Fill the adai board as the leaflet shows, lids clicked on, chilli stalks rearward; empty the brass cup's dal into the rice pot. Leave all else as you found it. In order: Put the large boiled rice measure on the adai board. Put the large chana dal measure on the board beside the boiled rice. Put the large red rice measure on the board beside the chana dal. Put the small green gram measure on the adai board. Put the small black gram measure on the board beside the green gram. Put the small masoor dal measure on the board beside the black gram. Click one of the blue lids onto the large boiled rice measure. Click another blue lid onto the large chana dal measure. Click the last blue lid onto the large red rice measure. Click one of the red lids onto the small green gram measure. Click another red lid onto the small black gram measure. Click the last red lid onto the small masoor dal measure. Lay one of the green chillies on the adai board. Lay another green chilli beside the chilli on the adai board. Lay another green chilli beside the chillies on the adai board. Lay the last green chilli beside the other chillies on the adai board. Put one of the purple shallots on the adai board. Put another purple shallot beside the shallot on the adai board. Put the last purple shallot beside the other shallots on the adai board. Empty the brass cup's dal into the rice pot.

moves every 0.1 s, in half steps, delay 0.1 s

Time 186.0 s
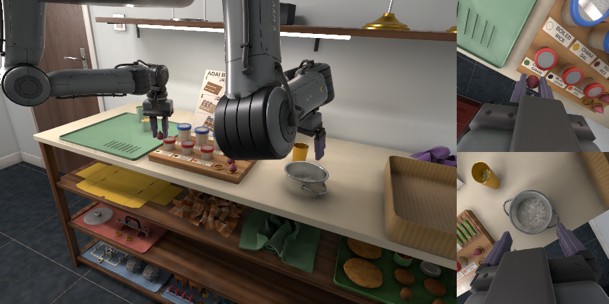C525 R558583434525594523566500425094e511531341 L449596482500600501599500489027e379538425

L608488448498532501500
L608488448497532499500
L610492447499532498500
L610498447500532500500
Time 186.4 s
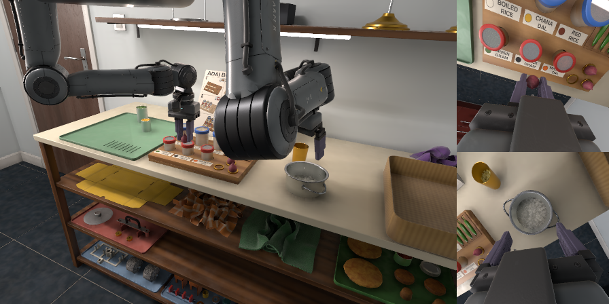C525 R558583434526594523566500425094e511530341 L472594470500600500594500465027e390540434

L606512449500532500500
L599528452499530498500
L575546462499522498500
L547554477499514498500
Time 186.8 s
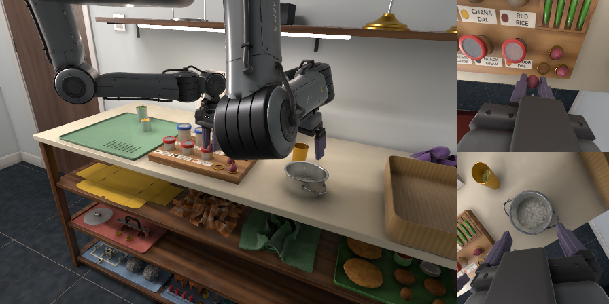C525 R558583434526594523566500425094e511530341 L493600460500600500584500446027e406540437

L520546490
L505530497
hold
hold
